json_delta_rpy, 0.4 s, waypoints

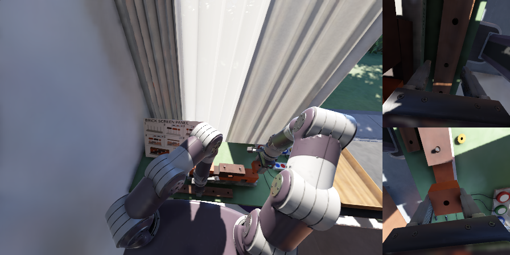R 393 -326 197, 0 0 -100, 100 2 0, 55. L 286 -9 46, 0 0 -100, -100 -2 0, 65. Base. Camera 21 7 888, 66 8 -74, 12 -99 0

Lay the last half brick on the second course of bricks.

{"right": {"position": {"x": -0.2, "y": 0.7, "z": -56.4}, "rotation": {"roll": -0.1, "pitch": -0.2, "yaw": 0.5}, "grip": 0.47}, "left": {"position": {"x": 0.0, "y": 0.0, "z": -28.2}, "rotation": {"roll": 0.0, "pitch": 0.0, "yaw": 0.4}}, "base": {"forward": 0.2, "left": -0.1, "turn_left": 0.0}}
